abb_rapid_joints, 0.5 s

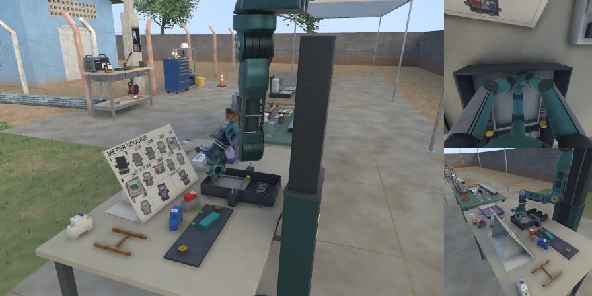R joints 57 -4 100 39 -102 62, 303 -208 51, 18 -17 -97, -48 -88 6, 0, tips 0 -4 152, 6 3 152, -6 4 151. Torso joints 842. Base. Camera -185 959 646, 34 -88 -34, -93 -36 0
MoveAbsJ [57.2,-3.5,99.9,38.5,-102.1,62.3], vmax, fine, tool0;
g_MoveTo 0.0;
Set_thumb [0.0,-4.5,152.1];
Set_index [5.9,3.4,151.6];
Set_middle [-6.5,3.7,151.4];
Set_torso [841.7];
Set_base [0.0,0.0,0.0];

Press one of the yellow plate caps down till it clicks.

MoveAbsJ [57.0,-3.5,100.1,38.4,-102.4,63.0], vmax, fine, tool0;
g_MoveTo 49.1;
Set_thumb [0.0,28.5,125.9];
Set_index [-31.2,-17.6,112.5];
Set_middle [31.0,-17.6,113.1];
Set_torso [840.7];
